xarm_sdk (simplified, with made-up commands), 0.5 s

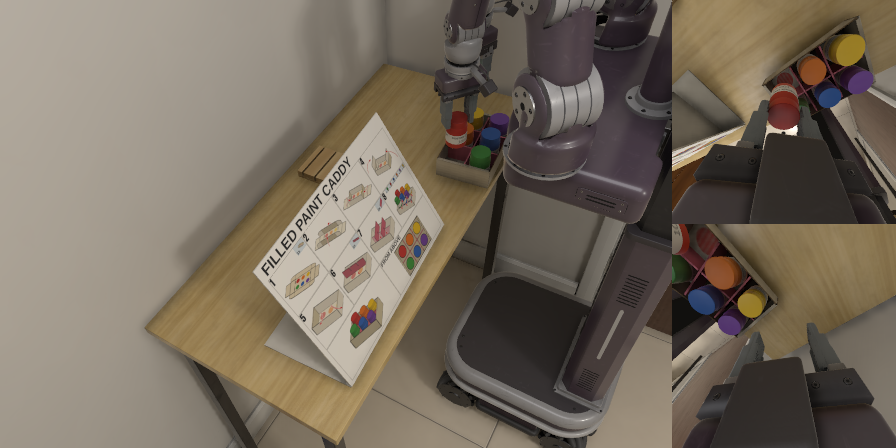R 337 -191 147, -1 0 -100, 90 -43 -1, 63. L 294 -13 152, 1 0 -100, -66 -75 0, 42. Base. Camera -81 922 969, 41 -51 -75, -84 -53 -10
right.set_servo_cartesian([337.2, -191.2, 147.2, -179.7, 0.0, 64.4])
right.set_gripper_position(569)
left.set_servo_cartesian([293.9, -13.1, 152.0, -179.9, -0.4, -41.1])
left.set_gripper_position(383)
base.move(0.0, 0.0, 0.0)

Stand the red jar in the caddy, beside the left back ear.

right.set_servo_cartesian([337.5, -191.2, 147.1, -179.7, 0.0, 64.4])
left.set_servo_cartesian([294.7, -13.6, 86.6, -180.3, 0.1, -40.6])
left.set_gripper_position(294)
